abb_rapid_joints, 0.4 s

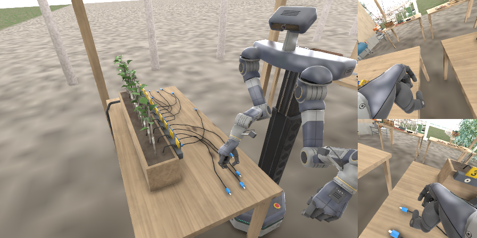R joints -77 46 49 73 -38 -62 41, 490 215 131, 2 38 -92, 100 -6 0, 15, tips 17 26 106, 17 68 108, 7 43 74, -10 40 66, -21 39 59. L joints 63 44 -4 85 38 -102 -16, 425 542 220, 10 -28 -95, -94 -34 0, 15, tips 17 -26 107, 17 -68 107, 6 -44 74, -10 -40 66, -22 -39 60. Torso joints 687. Base. Camera 947 732 854, -31 -78 -55, -92 39 -5
T_ROB_R: MoveAbsJ [-77.0,45.8,49.1,72.9,-37.9,-61.5,40.8], vmax, fine, tool0;
T_ROB_R: g_MoveTo 15.2;
T_ROB_R: Set_thumb [17.0,25.7,106.2];
T_ROB_R: Set_index [17.2,68.5,108.0];
T_ROB_R: Set_middle [6.5,43.4,74.2];
T_ROB_R: Set_ring [-9.7,39.9,66.1];
T_ROB_R: Set_little [-21.4,38.7,59.3];
T_ROB_L: MoveAbsJ [62.6,43.5,-4.4,84.8,38.1,-101.7,-16.2], vmax, fine, tool0;
T_ROB_L: g_MoveTo 15.4;
T_ROB_L: Set_thumb [17.3,-25.5,106.7];
T_ROB_L: Set_index [17.3,-68.3,107.4];
T_ROB_L: Set_middle [6.4,-43.6,73.9];
T_ROB_L: Set_ring [-9.6,-40.2,65.6];
T_ROB_L: Set_little [-21.5,-39.2,59.5];
Set_torso [687.1];
Set_base [0.0,0.0,0.0];

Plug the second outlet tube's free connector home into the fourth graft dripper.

T_ROB_R: g_MoveTo 15.4;
T_ROB_R: Set_thumb [16.6,25.9,106.3];
T_ROB_R: Set_index [17.1,68.8,107.6];
T_ROB_R: Set_middle [6.5,43.4,73.8];
T_ROB_R: Set_ring [-9.8,39.9,65.6];
T_ROB_R: Set_little [-21.2,38.8,59.4];
T_ROB_L: g_MoveTo 15.2;
T_ROB_L: Set_index [17.3,-68.4,107.3];
T_ROB_L: Set_middle [6.5,-43.7,73.8];
T_ROB_L: Set_ring [-9.6,-40.1,65.1];
T_ROB_L: Set_little [-21.3,-38.8,59.3];
Set_base [0.0,9.1,0.1];
